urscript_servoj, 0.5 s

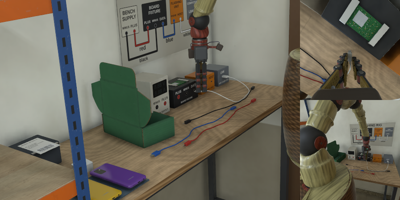R joints -9 42 31 75 2 32 -54, 656 104 67, -1 1 -100, 88 -47 -1, 12. Torso joints 375. Camera -880 1121 617, 85 -43 -31, -47 -88 -7
servoj([-0.1557, 0.7355, 0.5420, 1.3076, 0.0291, 0.5561, -0.9473])
rq_move(232)
set_torso([0.375])

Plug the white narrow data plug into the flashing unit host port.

servoj([-0.0161, 0.8070, 0.4918, 1.2109, 0.0150, 0.6273, -0.6810])
rq_move(255)
